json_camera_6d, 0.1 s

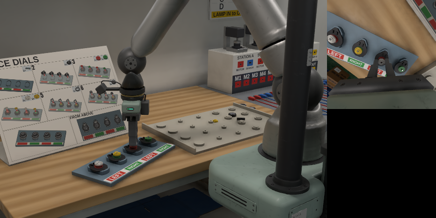R -85 85 1272, 0 96 29, 4 -29 96, 20. Base. Camera 507, 0 -96 -29
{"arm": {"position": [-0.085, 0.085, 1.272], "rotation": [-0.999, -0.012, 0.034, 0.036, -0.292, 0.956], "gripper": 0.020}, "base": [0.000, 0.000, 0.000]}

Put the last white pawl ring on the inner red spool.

{"arm": {"position": [-0.085, 0.091, 1.273], "rotation": [-0.999, -0.012, 0.035, 0.037, -0.291, 0.956], "gripper": 0.011}, "base": [0.000, 0.000, 0.000]}
